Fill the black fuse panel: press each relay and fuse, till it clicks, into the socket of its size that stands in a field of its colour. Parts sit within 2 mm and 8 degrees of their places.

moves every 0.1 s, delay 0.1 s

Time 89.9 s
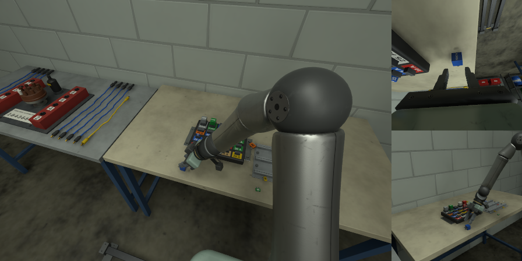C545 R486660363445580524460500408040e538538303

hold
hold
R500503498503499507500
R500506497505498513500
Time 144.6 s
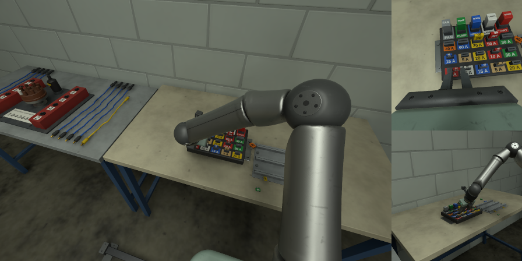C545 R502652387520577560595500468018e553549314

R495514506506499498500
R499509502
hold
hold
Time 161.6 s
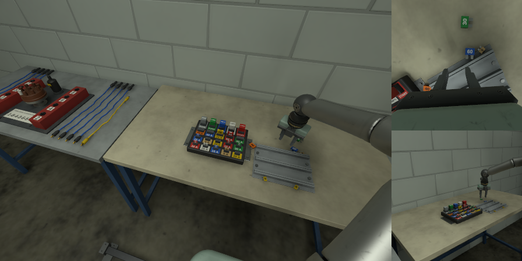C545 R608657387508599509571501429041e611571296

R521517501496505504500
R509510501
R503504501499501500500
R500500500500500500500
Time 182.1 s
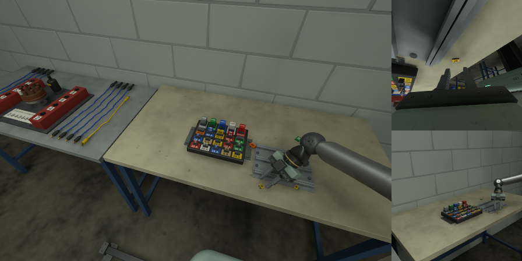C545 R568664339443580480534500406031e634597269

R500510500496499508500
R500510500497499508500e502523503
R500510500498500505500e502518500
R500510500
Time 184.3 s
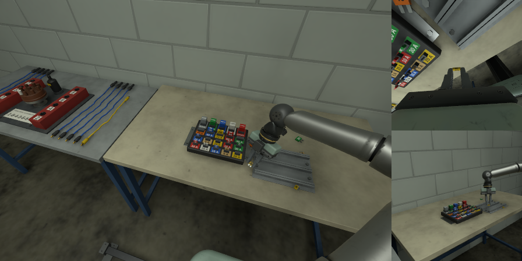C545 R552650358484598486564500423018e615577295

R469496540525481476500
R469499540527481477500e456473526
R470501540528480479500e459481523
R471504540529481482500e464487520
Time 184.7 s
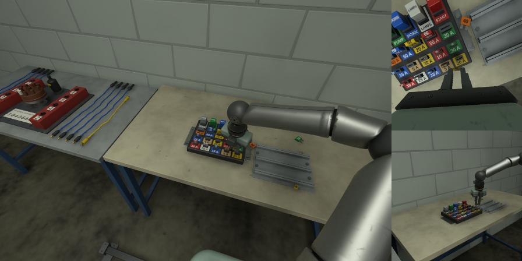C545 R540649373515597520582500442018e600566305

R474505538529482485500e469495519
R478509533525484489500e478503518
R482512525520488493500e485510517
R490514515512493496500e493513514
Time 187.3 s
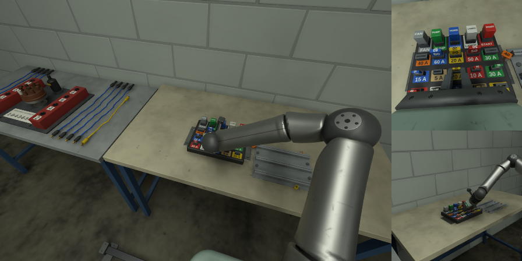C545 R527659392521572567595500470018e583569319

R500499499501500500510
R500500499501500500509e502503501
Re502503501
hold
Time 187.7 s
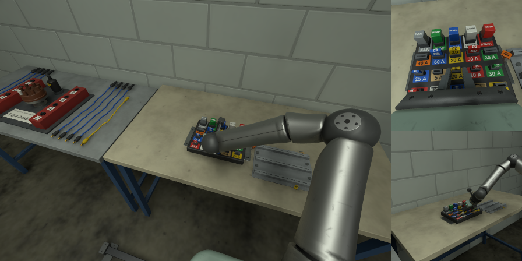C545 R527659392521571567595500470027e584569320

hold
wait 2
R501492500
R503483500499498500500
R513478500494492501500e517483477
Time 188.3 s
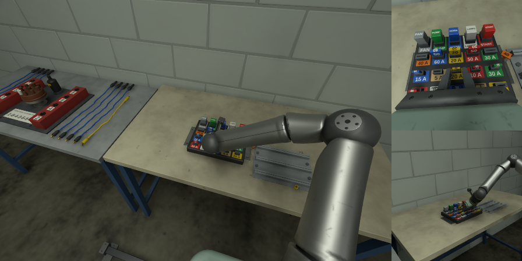C545 R527658392521571567595500470027e584569319

R522478501490488502500e525480468
R517486500493491502500e506474474
R505495500e481469486
Re469469491
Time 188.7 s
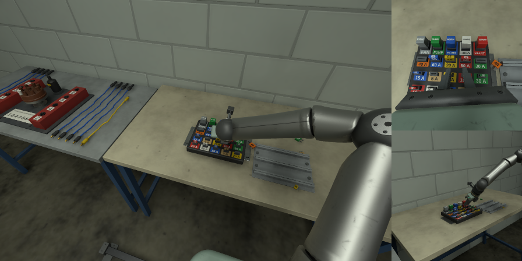C545 R533650392511578562598500482027e589559308

Re466472492
Re466476492
Re467479493
Re468481494
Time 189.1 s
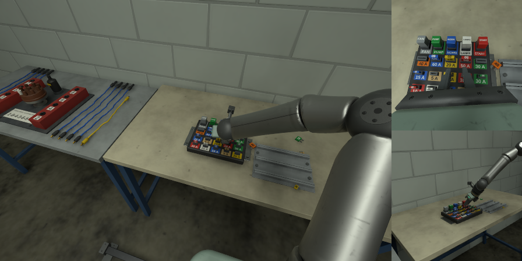C545 R533649392511578562599500483027e575546304

Re468484494
Re469487494
Re471489494
Re472491495
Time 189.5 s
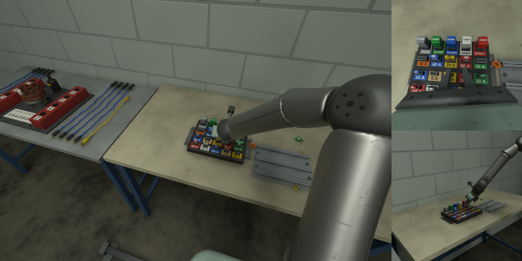C545 R533650392511578562599500483027e561539302

Re473493495
Re474494495
Re475495496
Re476496496
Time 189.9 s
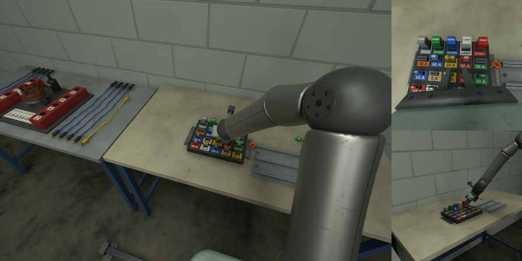C545 R533649392511578562599500483027e549536300

Re476497496
R500500500e476498496
Re477499496
Re478500497
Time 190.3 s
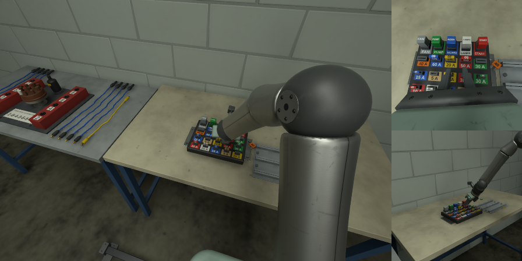C545 R533649392511578562599500483027e536535298

Re479501497
R505501500498498500507e479502497
R512502500494493500500
R517500501492490500500e469507501
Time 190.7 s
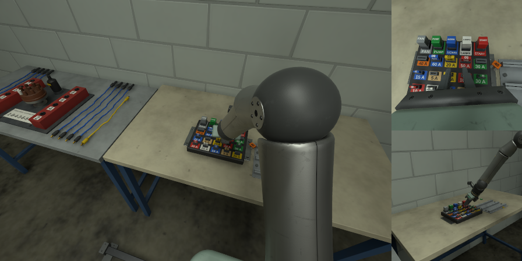C545 R534649392510579561599500484027e529535297

R519498502492489500500e481507505
R522499501492489500500e495507508
R522500501491488500500
R532504502486482499500
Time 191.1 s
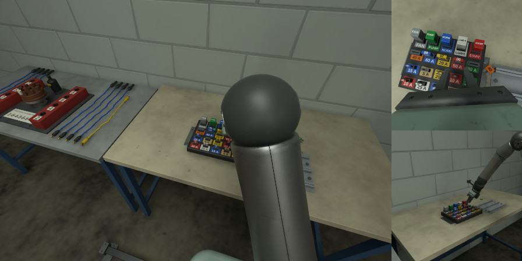C545 R543649393499586550600499503034e521539300

R547510503480474496500
R553517503478472494500
R547522502481474493500
R532524501487481495500
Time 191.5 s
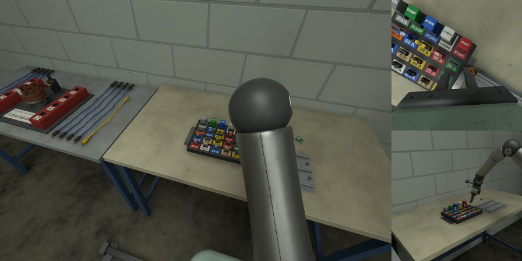C545 R563654394492597521592499540034e529552317

R518523501493490497500
R507514501497496498500
R502505500
hold
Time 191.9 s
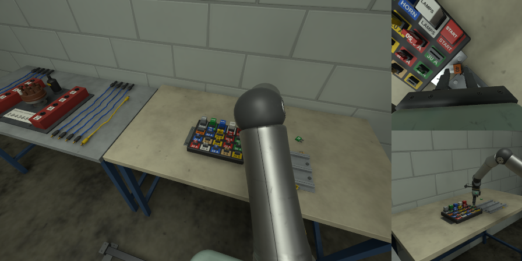C545 R570662394494599510585500553034e532558322

hold
R499507501495499496500
R499513501490499494500
R499516501492500496500
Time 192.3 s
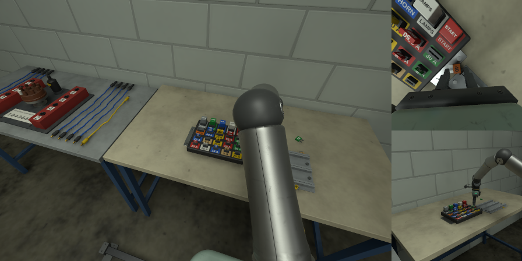C545 R570663394496600507585499553034e530560323

R500515500
R501510500
R500505500
hold
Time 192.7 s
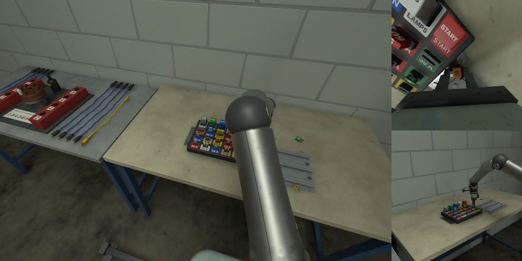C545 R570669394500600500585500553034e529566327

hold
R500500500500499500466
R500500500
hold
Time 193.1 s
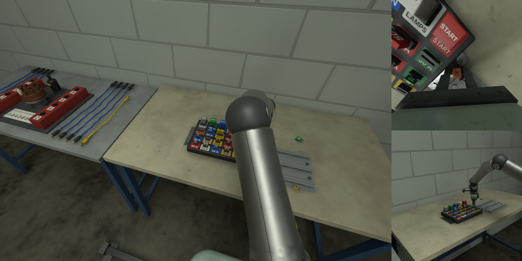C545 R570670394500600500584500554021e529566327

hold
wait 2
R500492501500501500500
R502484504500504500500
R508481513500515500500
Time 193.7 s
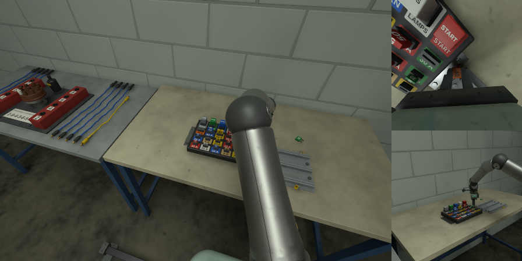C545 R570667394500600500585500553020e529565327

R515484523500527500500
R521492533500537500500
R523501538501542500500
R520513533501535500500
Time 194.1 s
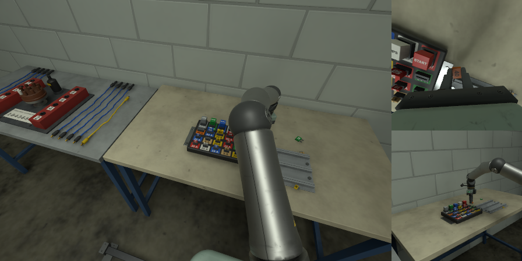C545 R578662406500600500599500510020e532572331

R513520523500524500500
R507520512500513500500
R503515504
R500507500501501500500
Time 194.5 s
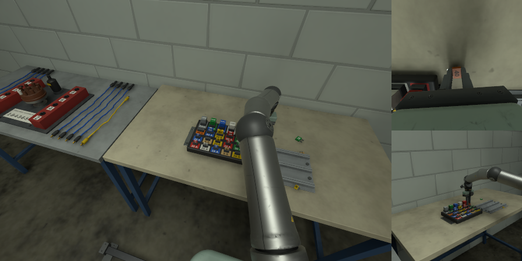C545 R583670414500600500598500479020e540588338

hold
hold
hold
R500501500500500500513
hold
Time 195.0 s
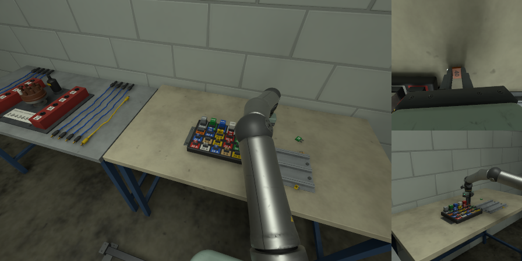C545 R582671414500600501598500479020e540588338

R500500500
hold
hold
hold
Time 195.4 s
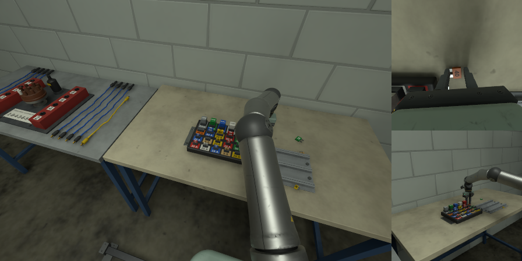C545 R583671414500600501598500479033e540588338

R500492499499501500500
R499484497498504500500
R497482492495514502500
R495484486491525504500
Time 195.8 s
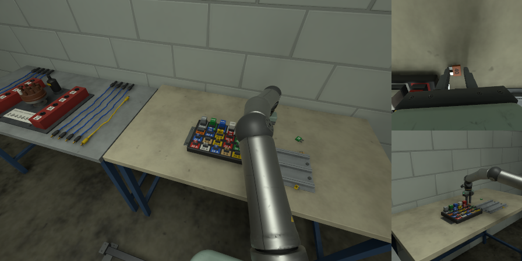C545 R582667414500600499597500476033e540586337

R495489484487534507500
R495493485486540510508
R497497491487542512500
R498498496489542514500
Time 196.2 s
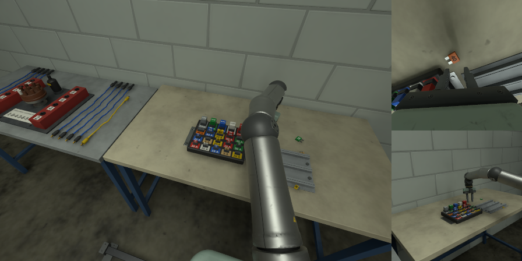C545 R580662407482597485568501427041e548590338

R500500502491541516500
R502501507494540516500
R503501511497537515500
R503502513499532514500
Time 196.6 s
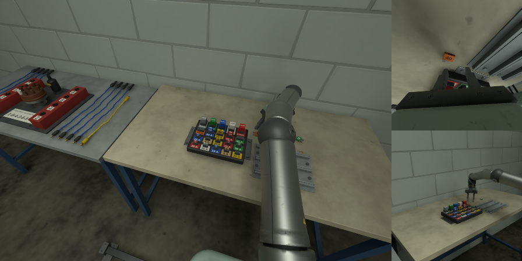C545 R580662408456589491520500402041e558593338

R504503512500525511500
R504503509501517507500
R501502505501509503500
hold
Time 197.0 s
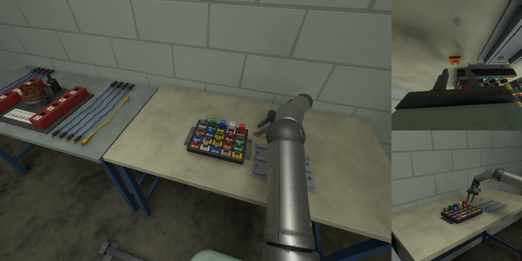C545 R581663413442580512479500402041e563591337

hold
R500500500
R500500500500500501500
R501503500501500504500
R501507500502500507500
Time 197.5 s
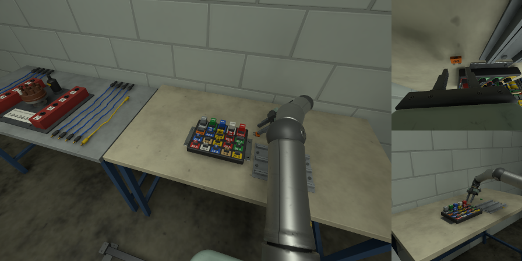C545 R581663413441580513478500402041e563591336

R502508500502500509500
R501508500502500509500
R501511499501500506500
R500512500
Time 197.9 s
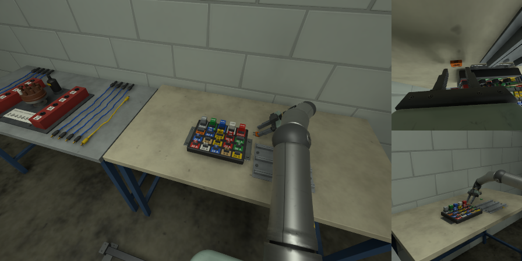C545 R582667413431571515478500402041e570598336

R499510500
R500505500
hold
hold
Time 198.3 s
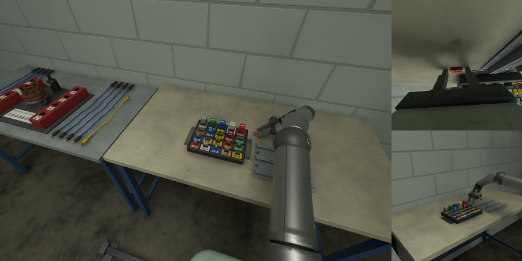C545 R582670413431570515478500402041e570599336

R500501500500500500460
hold
hold
hold
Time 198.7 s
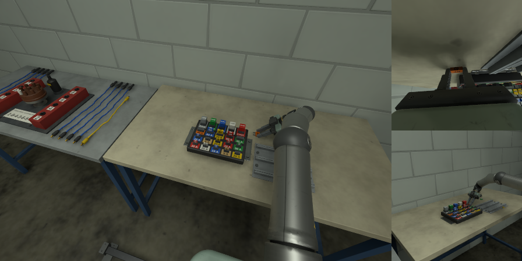C545 R582670413431570515478500402028e570599336

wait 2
R500493500
R499483500
R497471500500499498500
R492463500499496495500
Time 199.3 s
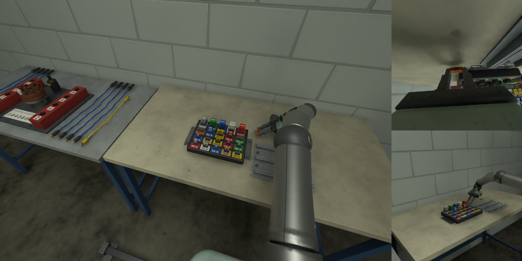C545 R582665413431571515478500402028e570597336

R479459499498488488500
R465460499498481481500
R456468499500477476500
R454478498502475473500
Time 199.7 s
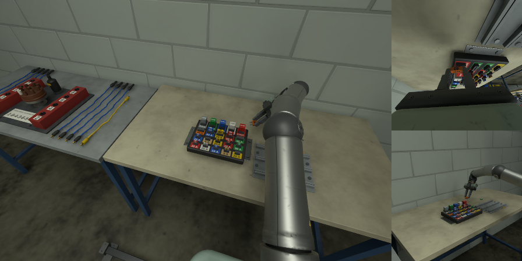C545 R571648413446584501499501400028e559586336

R453486498504474472500
R452491498506474472500
R453494498510474473500
R453496498513474474500
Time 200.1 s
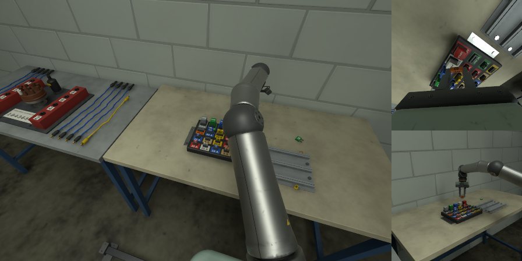C545 R547642412492600497543501410028e521574329

R454498498515474476500
R455501499517474477500
R455503499520474479500
R455505499521474482500
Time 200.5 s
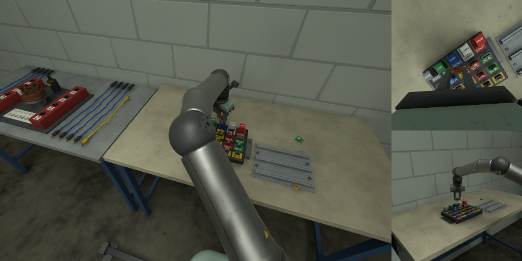C545 R530642412520596521572500430028e498568316

R457508500522475485500e464489457
R461512501522477488500e476490465
R469517501519482491500e487493479
R478521501514487494500e497496493
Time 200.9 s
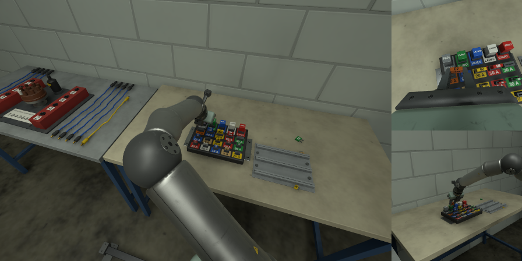C545 R511646412524578558592500461028e481564298

R488519501507492497500e502499501
R496513500
R499507500
hold
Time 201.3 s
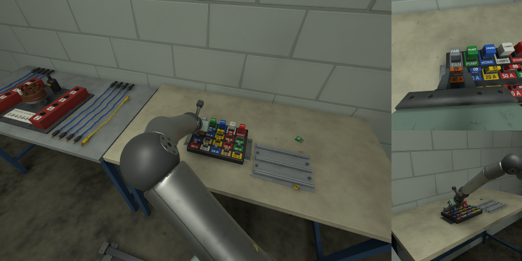C545 R507654412522571567595499470028e480564297

hold
hold
R500501502501500501500
R500502502
R501503502
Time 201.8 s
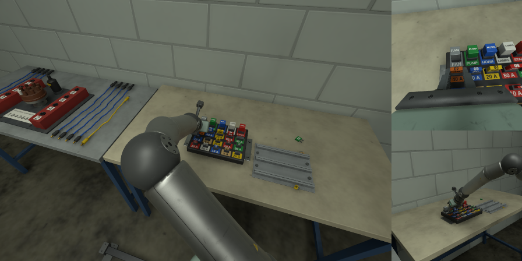C545 R507654412521571567595500470028e480564297

R500504500
R500505500
R500505501
R500504501
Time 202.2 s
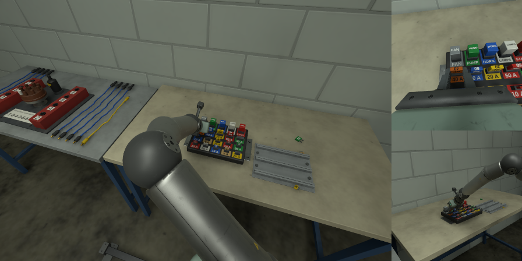C545 R507655412521571568595500470028e481564298

hold
hold
R500510501
R500516501
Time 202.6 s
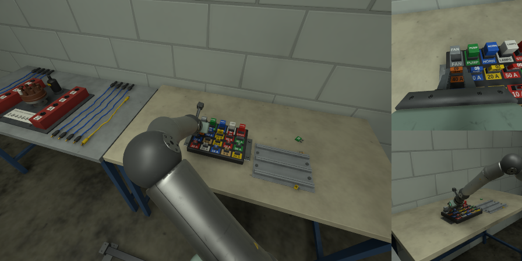C545 R507656412521570568595501470028e481565299

R501516501
R501519501
R501516501
R501514501
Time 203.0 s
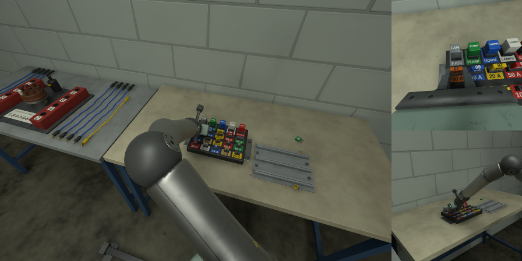C545 R507658413521569570595501470028e481565300

R501507501
R501500501
R501499501
hold
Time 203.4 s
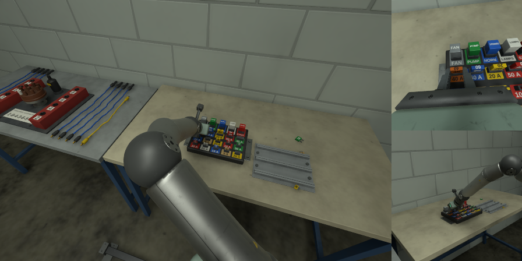C545 R507657412521570568595500470028e481565299

hold
R501499500500500500510
R501499500500500500509
R500500500
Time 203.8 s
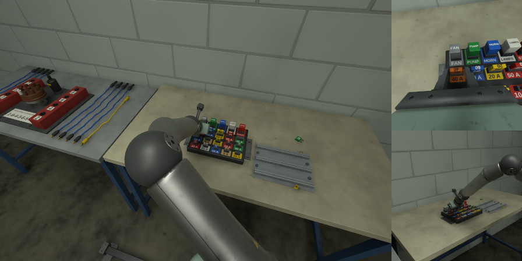C545 R507657412521571567595500470038e481565299

hold
hold
hold
R502493499500501500500
R505486496499501501500
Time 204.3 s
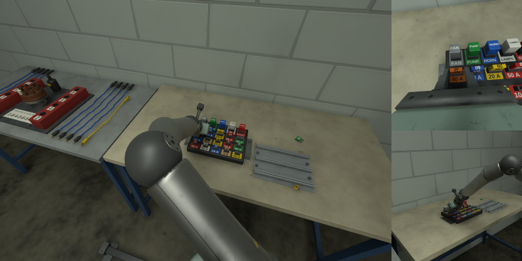C545 R507657412521571567595500470037e481565299

R515484487496502502500
R529487477494504502500
R540491469492506503500
R546495463489507504488
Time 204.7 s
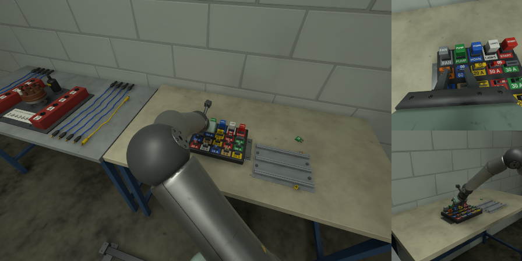C545 R516651405522576562594501466037e485558296

R549498461489507504500e529473496
R550500461489507504500e531475497
R550501461489507505500e531479498
R549502461489507505500e530482499
